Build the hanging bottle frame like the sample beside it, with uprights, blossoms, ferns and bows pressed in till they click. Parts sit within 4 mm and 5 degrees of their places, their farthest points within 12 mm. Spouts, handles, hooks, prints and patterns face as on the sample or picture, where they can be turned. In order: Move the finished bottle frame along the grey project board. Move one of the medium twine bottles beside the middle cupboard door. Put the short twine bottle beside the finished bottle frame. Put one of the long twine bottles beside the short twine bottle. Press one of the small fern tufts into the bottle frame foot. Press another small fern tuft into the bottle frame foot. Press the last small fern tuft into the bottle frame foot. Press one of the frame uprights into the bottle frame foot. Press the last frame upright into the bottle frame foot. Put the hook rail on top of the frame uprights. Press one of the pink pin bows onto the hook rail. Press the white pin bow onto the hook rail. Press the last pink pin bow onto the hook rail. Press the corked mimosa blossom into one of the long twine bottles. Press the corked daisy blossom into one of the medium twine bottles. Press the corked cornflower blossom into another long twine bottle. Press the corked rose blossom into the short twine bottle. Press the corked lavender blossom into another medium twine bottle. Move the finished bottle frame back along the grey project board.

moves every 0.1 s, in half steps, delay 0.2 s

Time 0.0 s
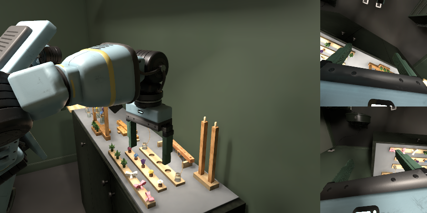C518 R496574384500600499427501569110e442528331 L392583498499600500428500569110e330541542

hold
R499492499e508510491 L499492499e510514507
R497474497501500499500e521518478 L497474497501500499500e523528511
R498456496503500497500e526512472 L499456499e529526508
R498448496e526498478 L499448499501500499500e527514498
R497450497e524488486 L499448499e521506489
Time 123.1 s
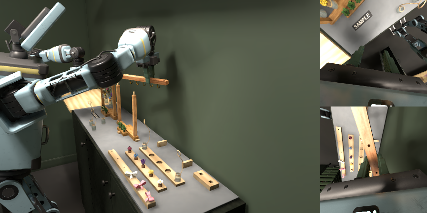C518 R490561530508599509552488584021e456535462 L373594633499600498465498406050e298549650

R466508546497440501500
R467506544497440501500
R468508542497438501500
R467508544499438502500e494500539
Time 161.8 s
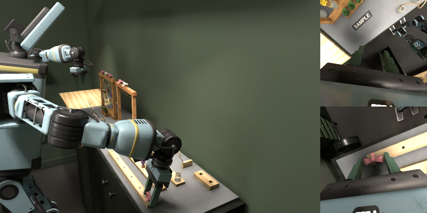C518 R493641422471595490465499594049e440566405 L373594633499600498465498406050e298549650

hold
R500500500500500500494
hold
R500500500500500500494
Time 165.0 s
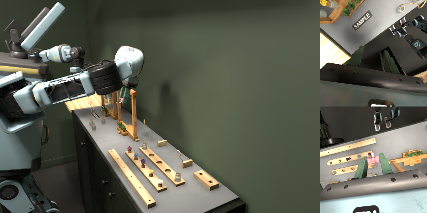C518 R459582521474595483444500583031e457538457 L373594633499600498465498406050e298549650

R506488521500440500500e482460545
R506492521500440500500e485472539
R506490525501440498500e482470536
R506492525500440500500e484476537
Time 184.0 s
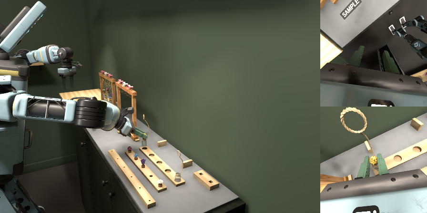C518 R484626522579557521526500403020e447567440 L358594622499600498465498406050e284549639

R405482587502488501500e501496583
R402482590502488501500e495496591
R401482591500486500500e488498595
R404484593500484500500e483500597
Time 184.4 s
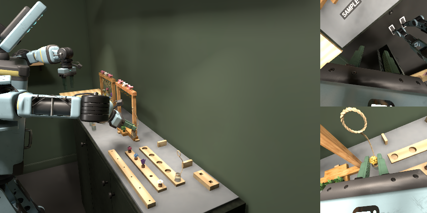C518 R467621539577557529534501406020e447566457 L359594622499600498465498406050e284549639

R418484602500484500500
R431482611502484501500
R454482611502486501500
R474488601500488500500
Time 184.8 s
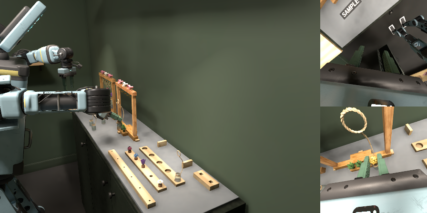C518 R448617560574557537545500411020e442566479 L359594622499600498465498406050e284549639

R488490577500490500500
R496494549
R502496523
R501500507502498501500
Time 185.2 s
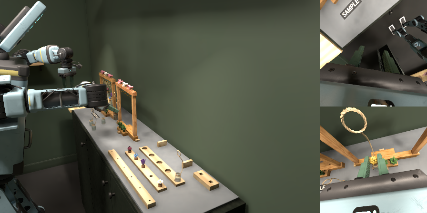C518 R443615580570557543552500414020e436566491 L358594623499600498465498406050e284549639

hold
hold
hold
R512498508
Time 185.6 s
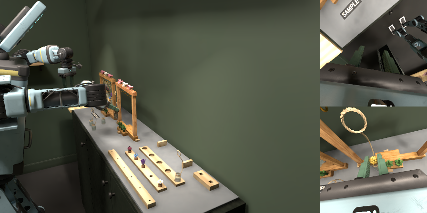C518 R443614582570557544553501415020e436566491 L359594622499600498465498406050e284549639

R521496515
R526496520
R529496519503502499500
R527498518
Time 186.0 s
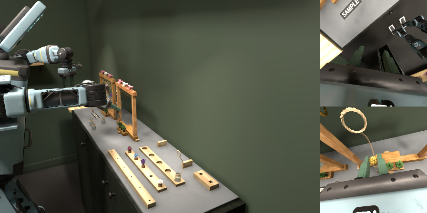C518 R446614584570557544552501415020e435566492 L358594622499600498465498406050e284549639

R524500514500500500500
R519506512
R512510508
R505514503
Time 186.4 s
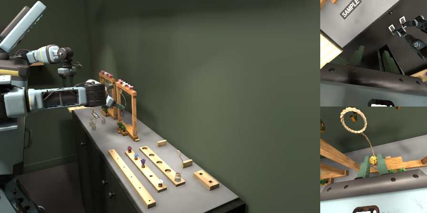C518 R452613588570556543552501414020e434567493 L358594623499600498465498406050e284549639

R502514501
R500510500
hold
hold
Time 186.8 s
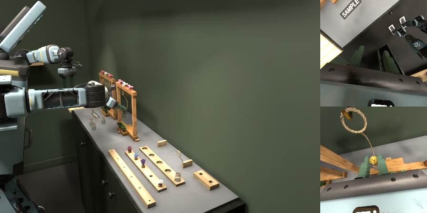C518 R453616589570556544552502415020e434568494 L359594622499600498465498406050e284549639

R500500500
R502500501500500500511
hold
hold
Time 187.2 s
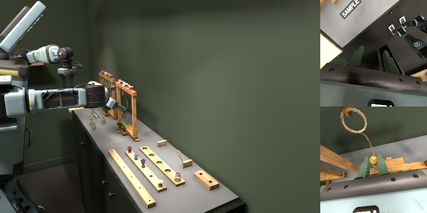C518 R453616589570556544552502415029e434568494 L358594622499600498465498406050e284549639

R500498500
R498498499
R487498491
R471500481
